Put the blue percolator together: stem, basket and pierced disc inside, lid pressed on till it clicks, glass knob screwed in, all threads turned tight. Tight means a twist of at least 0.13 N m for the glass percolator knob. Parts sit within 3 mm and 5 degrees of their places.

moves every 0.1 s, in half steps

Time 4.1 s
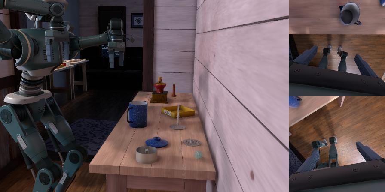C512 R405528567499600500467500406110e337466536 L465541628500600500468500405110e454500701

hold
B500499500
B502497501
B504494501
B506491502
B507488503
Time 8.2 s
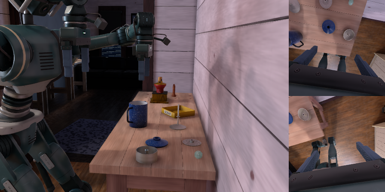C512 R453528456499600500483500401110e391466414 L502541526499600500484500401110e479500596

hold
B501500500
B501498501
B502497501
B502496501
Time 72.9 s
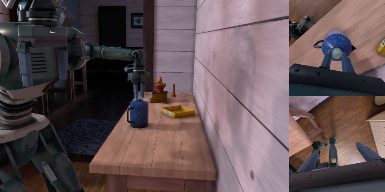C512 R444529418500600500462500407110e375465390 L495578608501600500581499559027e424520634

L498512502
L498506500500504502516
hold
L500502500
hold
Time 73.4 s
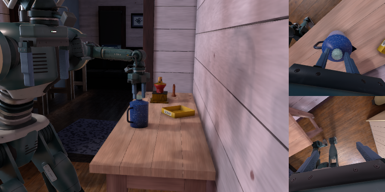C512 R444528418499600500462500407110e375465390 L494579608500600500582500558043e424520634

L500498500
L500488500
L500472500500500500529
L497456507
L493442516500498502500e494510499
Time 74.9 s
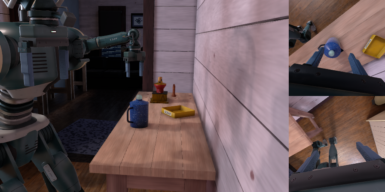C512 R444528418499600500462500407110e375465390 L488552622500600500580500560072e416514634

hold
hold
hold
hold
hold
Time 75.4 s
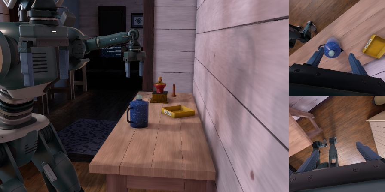C512 R444528418499600500462500407110e375465390 L488552622500600500580500560072e416514634

done
